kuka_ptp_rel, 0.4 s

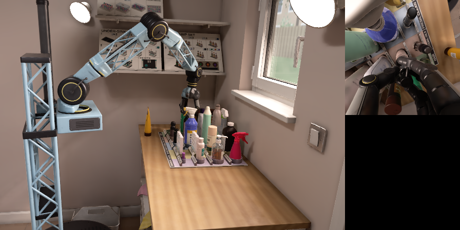R joints 13 47 37 90 -28 55 -105, 770 149 190, -5 4 -100, -72 69 7, 19, tips 0 -17 175, 30 -4 174, 0 25 179, -30 -6 174. Torso joints 572. Camera -28 -1454 644, 38 89 -25, 92 -38 4

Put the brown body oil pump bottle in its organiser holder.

PTP_REL {A1 -0.16, A2 0.49, A3 -0.25, A4 0.11, A5 -0.28, A6 -0.56, A7 0.17}
GRIP(4.2)
SET_thumb({thumb_x 0.0, thumb_y -0.6, thumb_z 1.0})
SET_index({index_x 0.0, index_y -1.8, index_z 0.0})
SET_middle({middle_x 0.0, middle_y -0.9, middle_z -1.0})
SET_ring({ring_x 0.0, ring_y -1.7, ring_z 0.0})
